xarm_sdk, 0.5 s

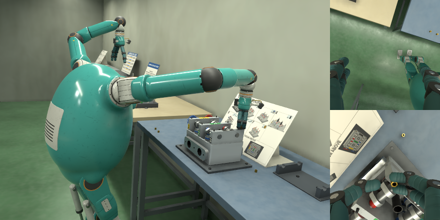R 499 -456 1033, 0 0 -100, -82 -57 0, 16, tips 0 -16 129, 12 15 131, -12 19 132. L 336 429 1256, 0 0 -100, 0 -100 0, 126, tips 0 75 145, 12 -74 147, -12 -74 147. Base. Camera -558 -1203 1400, 61 76 -24, 79 -61 7
right.set_servo_cartesian([499.3, -456.0, 1032.9, -179.8, -0.2, -55.0])
right.set_gripper_position(108)
right.move_thumb(0.0, -15.9, 129.4)
right.move_index(11.5, 15.0, 130.6)
right.move_middle(-11.5, 19.5, 132.1)
left.set_servo_cartesian([336.5, 429.2, 1255.8, 179.9, -0.2, 0.0])
left.set_gripper_position(850)
left.move_thumb(0.0, 75.1, 145.5)
left.move_index(11.5, -74.0, 146.6)
left.move_middle(-11.5, -74.0, 146.5)
base.move(0.0, 0.0, 0.0)

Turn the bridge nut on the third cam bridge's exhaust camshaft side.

right.set_servo_cartesian([476.4, -467.6, 1032.4, -179.8, -0.2, -55.0])
right.set_gripper_position(92)
right.move_thumb(0.0, -15.8, 129.2)
right.move_index(11.5, 15.2, 130.5)
right.move_middle(-11.5, 14.5, 130.7)
left.set_servo_cartesian([337.1, 429.5, 1255.4, 179.9, -0.2, 0.0])
base.move(0.0, 0.2, 0.0)
